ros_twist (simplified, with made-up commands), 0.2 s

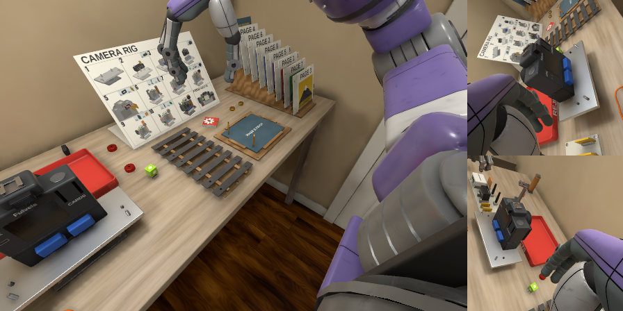R 389 -271 320, 0 0 -100, 76 65 0, 59, tips 15 9 124, 21 84 125, 4 84 125, -13 84 121. L 454 218 198, 29 6 -95, -37 93 -6, 39, tips 15 -20 125, 23 -74 126, 6 -75 126, -10 -40 66. Base. Head -50 43. Camera 157 -64 434, 47 -56 -68, -77 -64 0

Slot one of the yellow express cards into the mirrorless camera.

right_twist: {linear: {x: 0.000, y: 0.000, z: 0.000}, angular: {x: 0.00, y: 0.00, z: 0.00}}
right_gripper: {position: 0.059}
right_thumb: {thumb_x: 0.000, thumb_y: 0.000, thumb_z: 0.000}
right_index: {index_x: 0.000, index_y: 0.000, index_z: 0.000}
right_middle: {middle_x: 0.000, middle_y: 0.000, middle_z: 0.000}
right_ring: {ring_x: 0.000, ring_y: 0.000, ring_z: 0.000}
left_twist: {linear: {x: 0.095, y: -0.091, z: -0.191}, angular: {x: 0.21, y: -0.44, z: -0.70}}
left_gripper: {position: 0.020}
left_thumb: {thumb_x: 0.000, thumb_y: -0.031, thumb_z: 0.000}
left_index: {index_x: 0.000, index_y: 0.036, index_z: 0.000}
left_middle: {middle_x: 0.000, middle_y: 0.038, middle_z: 0.000}
left_ring: {ring_x: 0.000, ring_y: 0.000, ring_z: 0.000}
cmd_vel: {linear: {x: 0.000, y: 0.000}, angular: {z: 0.00}}
head: {pan: 0.00, tilt: 0.00}
